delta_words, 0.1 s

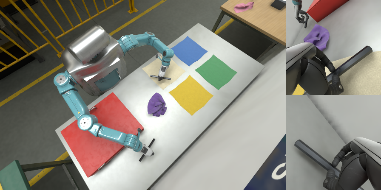R -11 1006 2, 0 100 0, 82 0 -58, 3, tips 18 33 106, 19 58 107, 6 45 63. L 111 1010 579, 0 100 0, 28 0 96, 3, tips 18 -33 107, 18 -57 109, 6 -45 63. Base. Camera 1039, -4 92 39, 100 4 0

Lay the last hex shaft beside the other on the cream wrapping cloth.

R right 8 up 1 away 12 tipaway 0 close 3t500504497i501496498m500500500 L right 5 up 1 away 14 ccw 6 close 3t500496497i501507496m500500500
